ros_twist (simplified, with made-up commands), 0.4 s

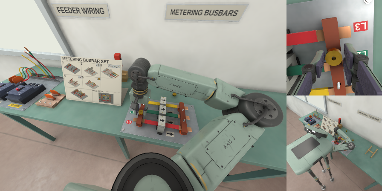R 531 93 79, 0 0 -100, 13 99 0, 32. Base. Head 12 45. Camera 235 17 503, 69 15 -71, 21 -98 0

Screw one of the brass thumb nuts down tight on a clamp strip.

twist: {linear: {x: 0.000, y: 0.002, z: 0.000}, angular: {x: 0.00, y: 0.00, z: 2.21}}
gripper: {position: 0.032}
cmd_vel: {linear: {x: 0.000, y: 0.000}, angular: {z: 0.000}}
head: {pan: 0.00, tilt: 0.00}
